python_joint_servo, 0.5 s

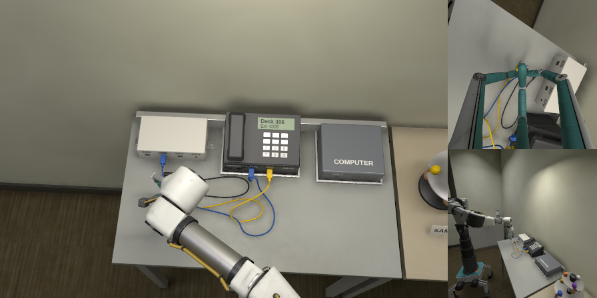R joints 78 45 -100 111 69 -55 62, 589 -86 76, 20 31 -93, 96 10 24, 36, tips 0 -18 199, 15 9 199, 33 -19 151. Torso joints 419. Base. Camera 267 -347 1248, 38 12 -92, 29 -96 -1
arm.servo_j([1.359, 0.793, -1.741, 1.930, 1.211, -0.953, 1.082])
arm.gripper.move(0.036)
arm.move_thumb(0.000, -0.018, 0.199)
arm.move_index(0.015, 0.009, 0.199)
arm.move_middle(0.033, -0.019, 0.151)
torso.move(0.419)
base.move(0.000, 0.000, 0.000)

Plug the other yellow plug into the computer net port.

arm.servo_j([1.365, 0.586, -1.740, 1.839, 1.172, -1.220, 1.592])
arm.move_middle(0.033, -0.019, 0.152)
